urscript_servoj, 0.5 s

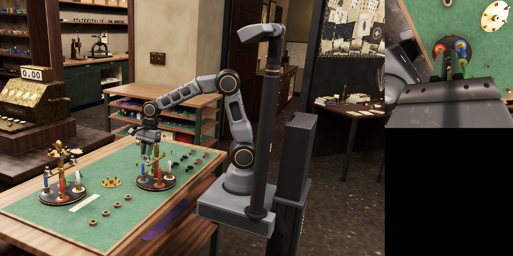R joints -21 10 110 11 56 -74, 438 176 192, 3 18 -98, 100 -1 2, 12. Torso joints 526. Base. Camera -301 1276 731, 41 -86 -30, -90 -44 4
servoj([-0.3656, 0.1687, 1.9186, 0.1921, 0.9726, -1.2961])
rq_move(221)
set_torso([0.526])
set_base([0.000, 0.000, 0.0000])

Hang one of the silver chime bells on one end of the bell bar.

servoj([-0.3494, 0.1620, 1.9433, 0.1917, 0.9590, -1.3145])
rq_move(255)
